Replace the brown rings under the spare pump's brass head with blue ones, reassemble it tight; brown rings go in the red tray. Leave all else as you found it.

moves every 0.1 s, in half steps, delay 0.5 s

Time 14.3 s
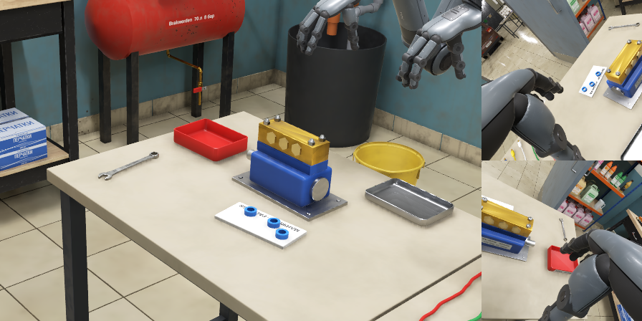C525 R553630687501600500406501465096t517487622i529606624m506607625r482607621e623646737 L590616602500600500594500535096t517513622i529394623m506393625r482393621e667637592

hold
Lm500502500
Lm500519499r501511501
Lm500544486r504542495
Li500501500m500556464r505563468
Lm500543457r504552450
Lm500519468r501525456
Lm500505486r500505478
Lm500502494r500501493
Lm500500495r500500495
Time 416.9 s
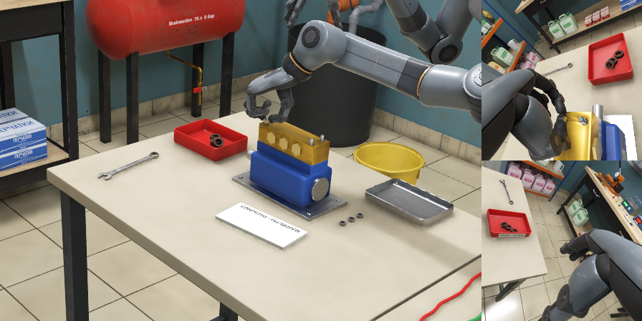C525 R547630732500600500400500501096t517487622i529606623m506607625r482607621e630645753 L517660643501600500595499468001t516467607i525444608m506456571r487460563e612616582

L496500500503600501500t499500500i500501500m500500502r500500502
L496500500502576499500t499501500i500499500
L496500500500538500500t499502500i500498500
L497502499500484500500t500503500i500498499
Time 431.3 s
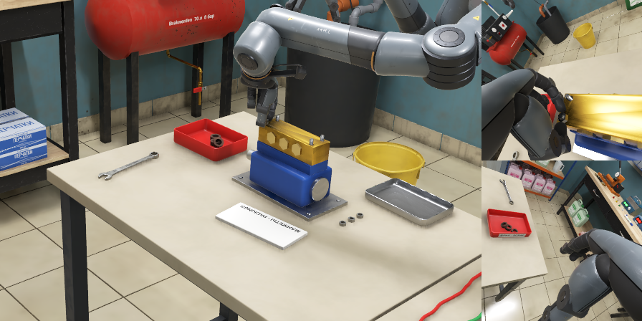C525 R546630732501600500400501501096t517487622i529606623m506607625r482607621e630645753 L517661643501600500490500401007t515471607i525439609m506456568r487460561e593603590

L503498493498402501500
L503500498501404502500e561530473
L501500502501404502500e555552495
L500500500501402502500t500496500i499505500
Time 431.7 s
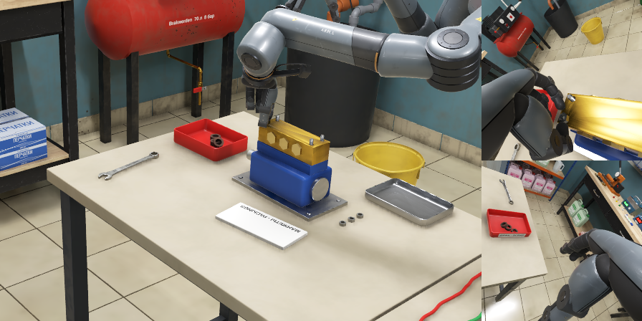C525 R546630732501600500400501501096t517487622i529606623m506607625r482607621e630645753 L516661643501600500506499400009t517471608i526436609m506456574r487460566e594604588

L501498497499400503500
L502500496498398501500i499505500
L502500499498398501500t500497500i499505500
L502500499498420501500t500501500i499505500
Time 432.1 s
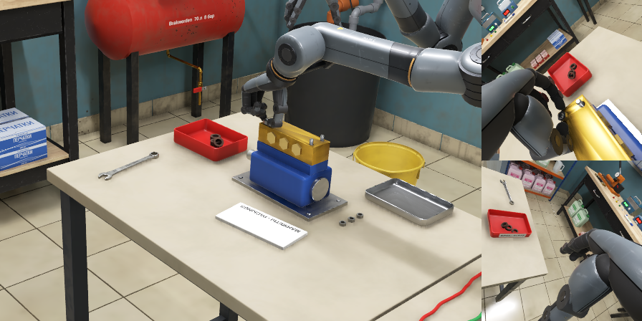C525 R547630732501600500400501501096t517487622i529606623m506607625r482607621e630645753 L517661642501600500570499429008t517471608i525436609m506456575r487460566e607606579

L501500502498458501500t501499498i500503498
L500502500498510501500t502491495i499509494m500500497r500500498
L499502498500562500500t503484492i499513490r500500497
L499502498500592500500t503487494i499511492m500500497
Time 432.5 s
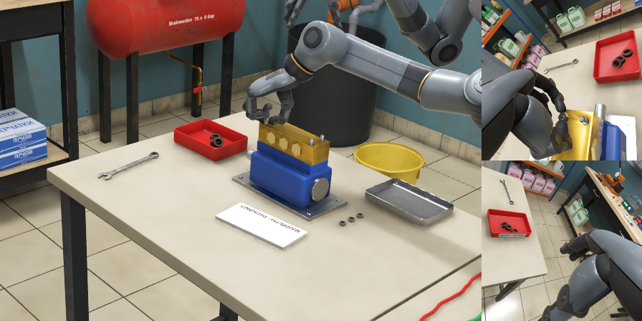C525 R547630732501600500400501501096t517487622i529606623m506607625r482607621e630645753 L517661642501600501600499495003t517468608i525441609m506456575r487460566e614619583

L499502498500602500500t503485493i499513491m500500497r500500497
L497502499500600500500t504484492i499515490m500500497r500500497
L497502499500598500500t504483491i499516489m500500497
L497502499500598500500t504481491i499518489m500500497r500500497
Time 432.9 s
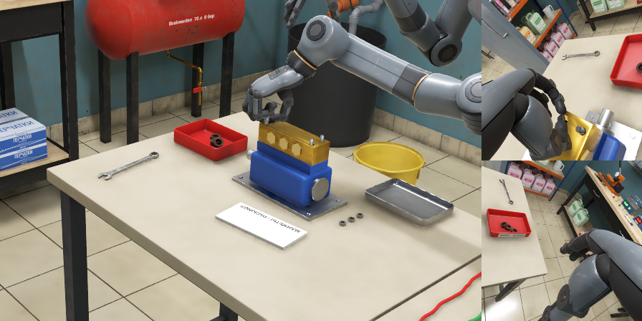C525 R546630732501600500400501501096t517487622i529606623m506607625r482607621e630645753 L517661642500600501600500510002t517468607i525443609m506456573r487460565e613624589

L497502499500598500500m500500497
L497502499500602500500t502489495i499510494m500500499r500500499
L497502502502604499500t500499499i500501499m500500502r500500501
L497502502503584501500t500501500i500499500r500500502
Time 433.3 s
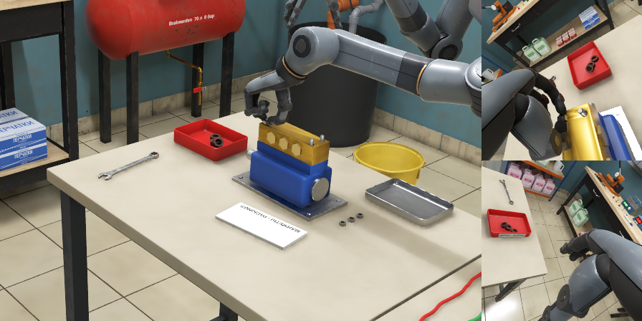C525 R547630732500600500400500501096t517487622i529606623m506607625r482607621e630645753 L517661643501600500585500448002t516468607i525443609m506456570r487460562e612612579

L497502502503544501500t500502500i500498500
L500502500500496500500t500503500i500497500
L501500497499444498500t500504500
L501498495499412498500t500505500i500497500
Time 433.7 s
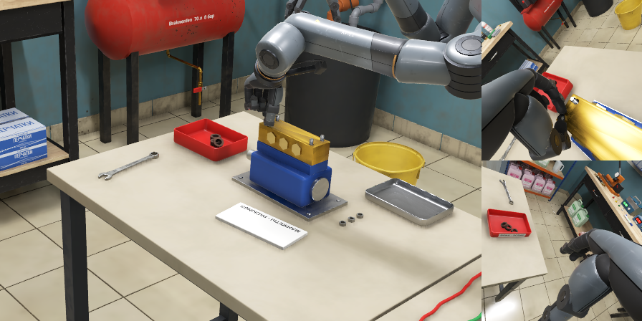C525 R547630732500600500400500501096t517487622i529606623m506607625r482607621e630645753 L517661643500600499528499404001t516467607i525443609m506456567r487460559e601605583

L501498495500404500500t500502501i500496500m500500502r500500502
L502500499501404502500t501500501m500500504r500500503e561524466
L503500501501402502500m500500504r500500504e558548488
L502500499498398501500t501496500i499505500m500500504r500500504
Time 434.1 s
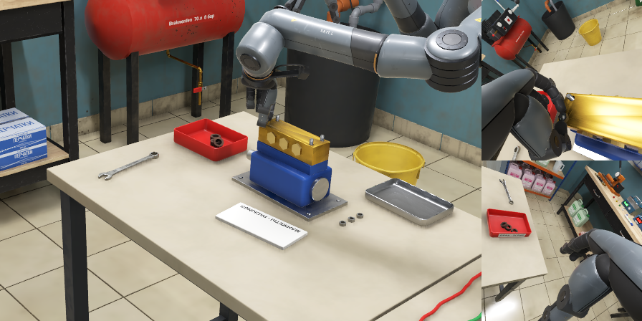C525 R546630732501600500400501501096t517487622i529606623m506607625r482607621e630645753 L516661643500600500501500400005t516469607i525440609m506456569r487460561e594604589

L502498499498398501500t501495500
L502498499499398503500i499505500
L502498499499398503500i499506500
L502500499498412501500t500503499i500501499
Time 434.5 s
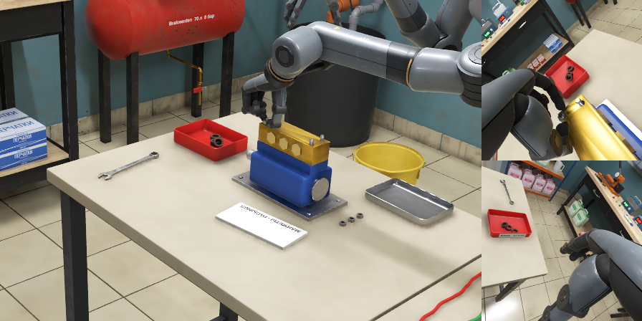C525 R547630732501600500400501501096t517487622i529606623m506607625r482607621e630646753 L517661642501600500566499425009t516472608i525436609m506456572r487460563e607607579

L500500500497450499500t501497497i500505496m500500499r500500499
L500502500497498499500t501489494i499511492m500500497r500500497
L499500498500552500500t503483492i499516490
L499502498500588500500m500500497r500500497
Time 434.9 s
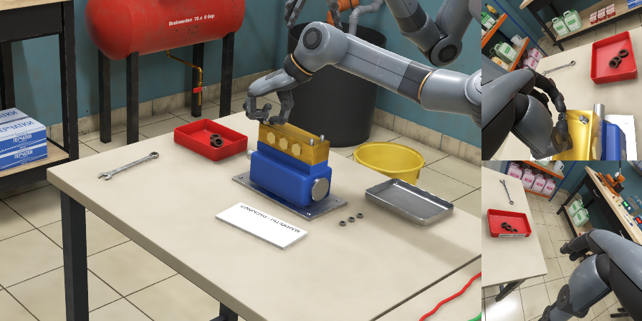C525 R547630732501600500400501501096t517487622i529606623m506607625r482607621e630646753 L517661642500600501600500491003t517468608i525441609m506456575r487460567e614619583

L497502499500600500500t503482492i499517490m500500497r500500497
L498502501500602500500m500500497r500500497
L498504501500602500500i499517489m500500497r500500497
L497504499500602500500t502482491m500500497r500500497
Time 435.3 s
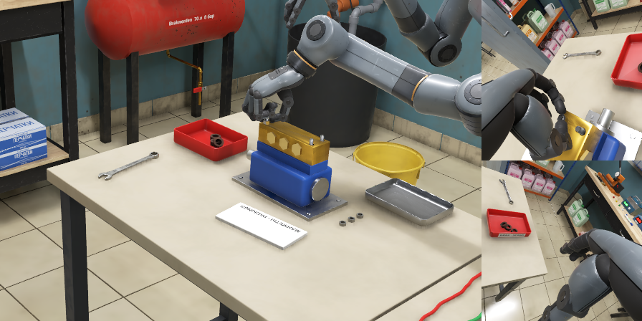C525 R546630732501600500400501501096t517487622i529606623m506607625r482607621e630645753 L517661642500600500598500518002t517468607i525443608m506456574r487460566e613625590

L497504499502602499500
L497504499502602499500t501489495i499511494
L498504501503602501500t500498499i500502499m500500501r500500501
L498504501503586501500t500501500i500499500m500500502r500500502
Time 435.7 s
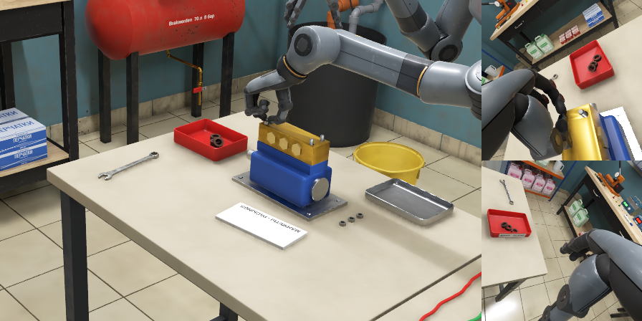C525 R547630732500600500400500501096t517487622i529606623m506607625r482607621e630646753 L517660643500600500582500443001t518467607i525444609m506456569r487460561e612613580

L498504501500550500500t500502500i500498500
L498502501500518500500t500503500i500498500
Lt500504500i500497500
Lt500505501i501494500m500500502r500500502
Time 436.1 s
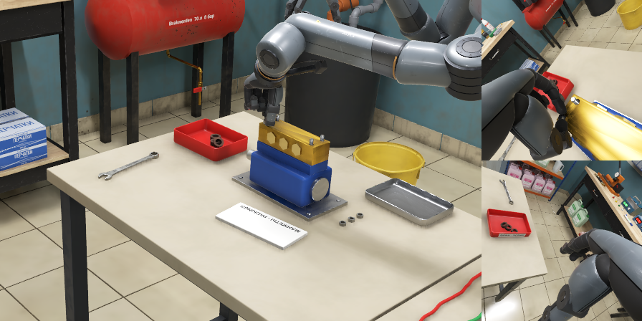C525 R547630732500600500400500501096t517487622i529606623m506607625r482607621e630646753 L517660643501600500521499402001t518467607i525444609m506456567r487460559e601605583

L500500500t500503501m500500504r500500504
Lt500500501m500500505r500500504
L500500500500484500500t500499500i500499500r500500503
L501500497499446498500m500500502r500500502
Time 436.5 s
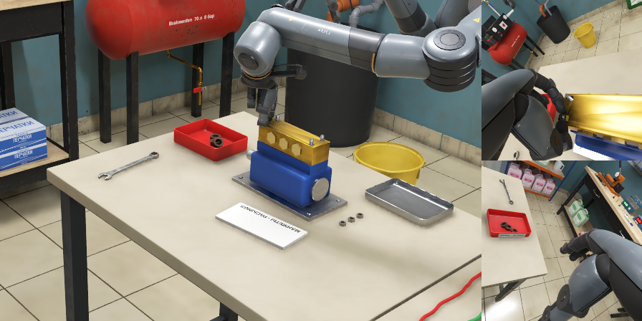C525 R546630732501600500400501501096t517487622i529606623m506607625r482607621e630646753 L516661643500600500490500401004t518469607i525441609m506456569r487460561e593604590

L501500495499414498500m500500501
L502500496500402500500m500500501r500500501
L503498498499404503500
L502498499499404503500
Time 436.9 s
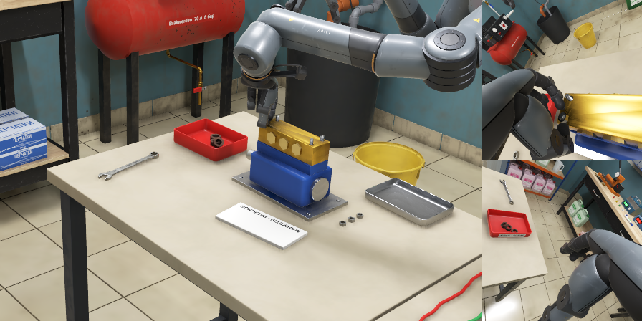C525 R546630732501600500400501501096t517487622i529606623m506607625r482607621e630646753 L516661643500600500491500400010t518472608i526436609m506456573r487460565e593604590

L501500502501404502500t500497500i500503500e543540497
L501500502501402502500t500496500i500505500
L502498499500400500500t500496500i500505500
L502500499498398501500i500505500
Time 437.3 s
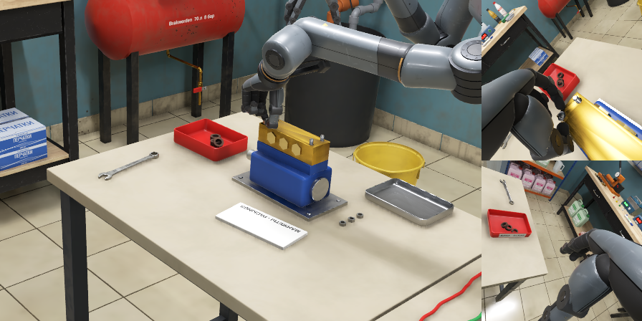C525 R546630732501600500400501501096t517487622i529606623m506607625r482607621e630646753 L516661642501600500543499410009t518472608i526436609m506456574r487460566e603606581

L502500499498406501500i500505500
L502500499498442501500t500499498i500503498
L499500498498488501500t501492495i499509494m500500497r500500498
L499502498498542501500t502485492i499514490r500500497
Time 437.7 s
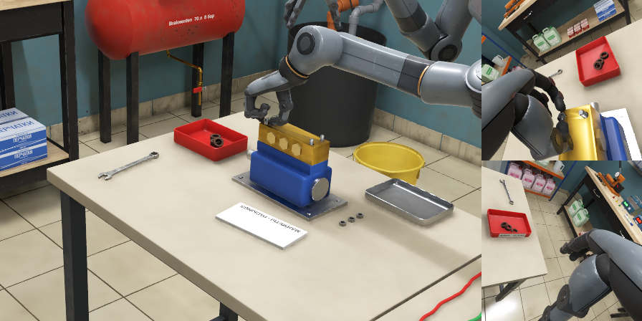C525 R546630732501600500400501501096t517487622i529606623m506607625r482607621e630645753 L517661642501600500592499460006t518469608i525438609m506456575r487460566e612613579

L499502498500584500500t502488495i499511494m500500497
L499502498500600500500t503487494i499511493m500500497r500500497
L497502499500602500500t504486494i499513492m500500497r500500497
L497502499500598500500t504485492i499515490m500500497
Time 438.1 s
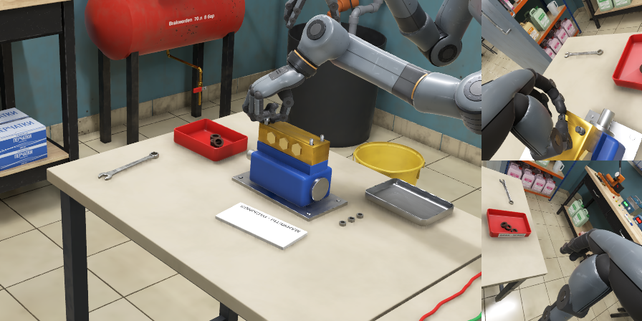C525 R546630732501600500400501501096t517487622i529606623m506607625r482607621e630645753 L517661642500600501598500521002t517468607i525443609m506456575r487460566e612623589

L497502499500596500500m500500497r500500497
L497502499502596499500t505482491i499517489m500500497
L497502499502598499500t504486494i499514492
L497502502502598499500t501494498i499506497m500500501r500500501
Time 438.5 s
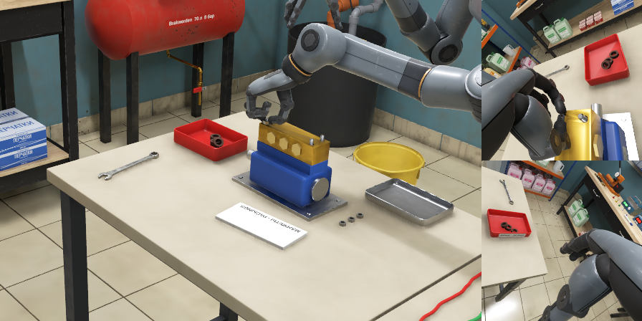C525 R547630732500600500400500501096t517487622i529606623m506607625r482607621e630645753 L517661642500600500593500462001t516467606i525443608m506456571r487460563e613616581

L497502502502596499500t500501500i500500499
L497500502503566501500t500502500i500499500
L498500501500524500500t500503500i500498500
L502502499499470498500t499503500i500497500
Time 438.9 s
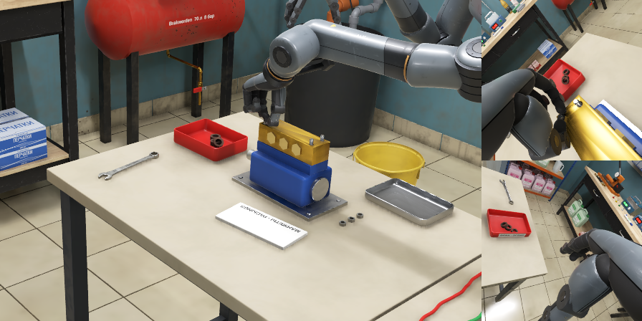C525 R547630732500600500400500501096t517487622i529606623m506607625r482607621e630645753 L517661643500600500553499415000t516466606i525443608m506456567r487460560e605605579

L501502497500424500500t500504500i501496500
L501500495498404501500
L502498496500402500500t501501500i500497500m500500503r500500503e562510456
L503498501501404502500t501500501m500500505r500500504e558534477
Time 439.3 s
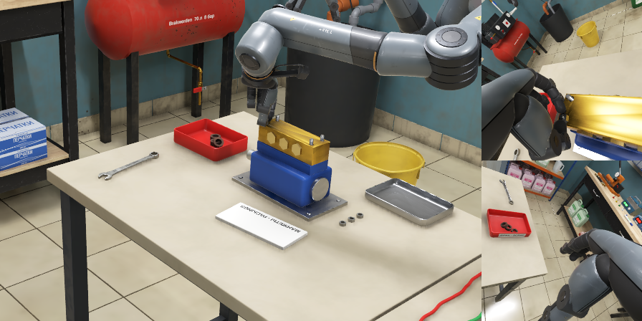C525 R546630732501600500400501501096t517487622i529606623m506607625r482607621e630645753 L516661643500600500491500400002t516468607i525442608m506456568r487460560e594603589

L501500502501404502500t501500501i500500501m500500506r500500506
L500498500501402502500t501496501i500504501r500500504
L502498499498398501500t501495500
L503498498498398501500i499505500
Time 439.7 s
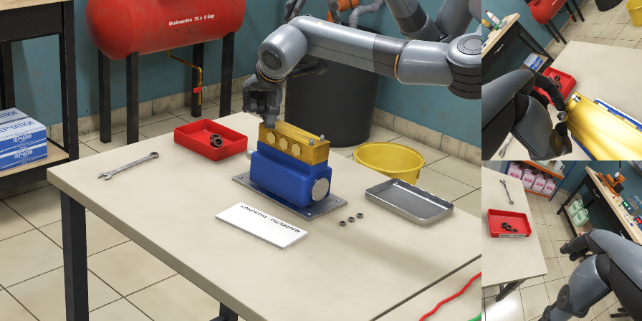C525 R547630732501600500400501501096t517487622i529606623m506607625r482607621e630645753 L516661642501600499544499410008t516471607i525438608m506456568r487460561e602604581

L502498499498400501500t500497500i499506500
L500500500498426501500t500502500i500501499
L500500500498466501500t501494497i499507495m500500498r500500498
L500502500498522501500t503487493i499512491m500500497r500500497
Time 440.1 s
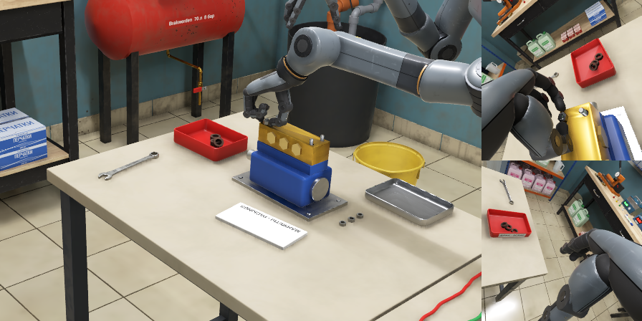C525 R546630732501600500400501501096t517487622i529606623m506607625r482607621e630646753 L517661642501600501592499462006t517470608i525439609m506456574r487460567e612612579

L498502501500572500500t503485492i499513491
L498502501500596500500t504484492i499514491m500500497r500500497
L498502501500600500500m500500497r500500497
L498502501500600500500t505482491i499517490m500500497
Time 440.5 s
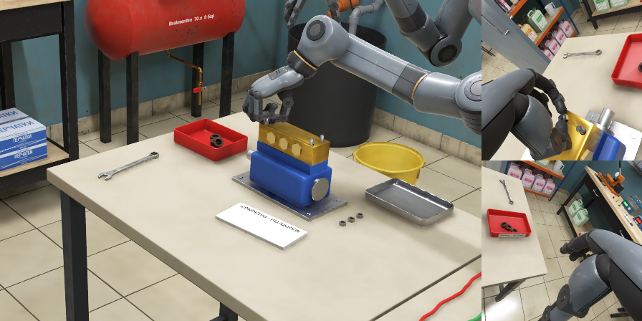C525 R546630732501600500400501501096t517487622i529606623m506607625r482607621e630646753 L517661642500600501598500518002t517468608i525442610m506456575r487460567e612623589

L498502501500596500500t505481490i499517489m500500497r500500497
L498504501500598500500m500500497
L498504501502600499500t505482491i499516490m500500497r500500498
L498502501502602499500t502491496i499508496m500500499r500500499
